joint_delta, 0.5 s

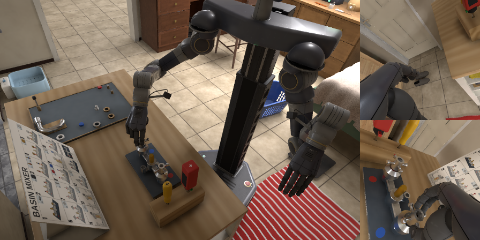R joints 60 49 -73 105 52 -69 -1, 511 -179 954, 10 5 -99, 84 52 11, 31, tips 15 24 124, 24 70 125, 6 69 125, -10 40 66, -21 39 59. L joints 75 30 -33 130 45 -115 -8, 346 351 1016, 0 0 -100, -100 0 0, 96, tips 15 12 123, 21 -106 124, 4 -106 125, -13 -107 122, -28 -104 102. Torso joints 600. Base. Camera 937 320 1693, -58 -43 -70, -62 78 4

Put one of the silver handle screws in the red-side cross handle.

R487519520506513482513501t500500500i500501501m500500500r500500500l500500500 B500500500
